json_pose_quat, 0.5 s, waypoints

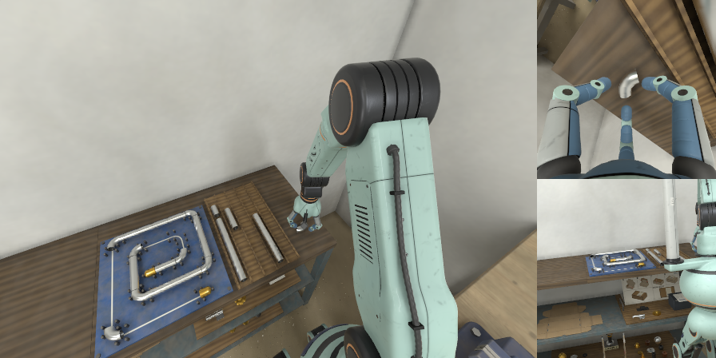R 376 -145 850, 0 0 -100, 95 31 0, 51, tips 0 -33 147, 29 17 147, -29 17 147. Base. Camera 45 173 1529, 63 -32 -71, -45 -89 0
{"arm": {"position": [0.376, -0.145, 0.850], "rotation": [0.002, -0.585, -0.811, 0.000], "gripper": 0.051, "thumb": [0.000, -0.033, 0.147], "index": [0.029, 0.017, 0.147], "middle": [-0.029, 0.017, 0.147]}, "base": [0.000, 0.000, 0.000]}

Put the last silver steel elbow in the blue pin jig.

{"arm": {"position": [0.376, -0.144, 0.817], "rotation": [0.002, -0.579, -0.815, 0.002], "thumb": [0.000, -0.034, 0.147], "index": [0.029, 0.016, 0.147]}}
